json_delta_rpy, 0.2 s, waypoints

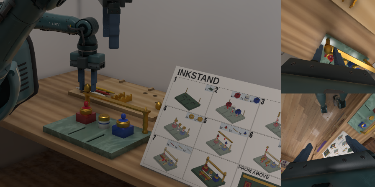R 332 -117 401, 0 0 -100, 0 100 0, 110. L 317 407 117, 0 -1 -100, 84 -53 0, 33. Base. Camera 213 -1132 613, 17 93 -32, 98 -17 3

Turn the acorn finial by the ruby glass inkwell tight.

{"right": {"position": {"x": 0.0, "y": 0.0, "z": -0.1}}, "left": {"rotation": {"roll": 0.0, "pitch": 0.0, "yaw": 27.5}}}
